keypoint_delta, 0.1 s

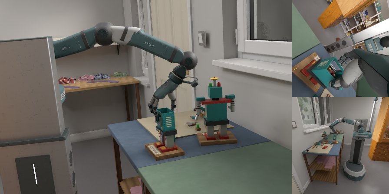R 44 374 1371, -5 95 30, -95 5 -30, 62, tips 16 7 125, 24 84 125, 7 84 125. Base. Camera 557, -2 22 98, 100 8 0

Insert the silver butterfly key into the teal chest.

R500495500496500499505500501t499502500i500500500m500500500 B500500500
